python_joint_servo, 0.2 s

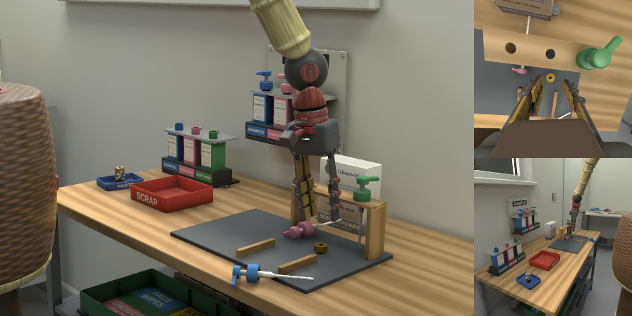R joints 22 55 9 87 1 21 -48, 668 -251 103, 13 -5 -99, 43 -90 10, 45. Torso joints 420. Base. Camera -69 -1326 517, 44 87 -23, 89 -45 1
arm.servo_j([0.380, 0.960, 0.149, 1.522, 0.017, 0.361, -0.842])
arm.gripper.move(0.045)
torso.move(0.420)
base.move(0.000, 0.000, 0.000)

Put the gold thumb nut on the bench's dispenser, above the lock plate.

arm.servo_j([0.374, 1.036, 0.104, 1.411, 0.001, 0.570, -0.892])
arm.gripper.move(0.048)
